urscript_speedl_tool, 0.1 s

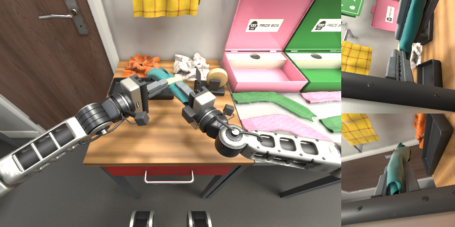R 25 313 340, -54 0 84, 0 100 0, 22. L -22 302 347, 74 7 67, -6 100 -4, 2. Base. Head 0 52. Camera 1249, 0 79 62, 100 0 0

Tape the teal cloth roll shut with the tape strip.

speedl(in_tool([0.000, 0.000, 0.000, 0.00, 0.00, 0.00]), a=5) # right
rq_move(228) # right
speedl(in_tool([0.001, 0.004, 0.000, 0.00, 0.00, 0.00]), a=5) # left
rq_move(224) # left
set_base([0.000, 0.000, 0.00])
set_head([0.00, 0.00])
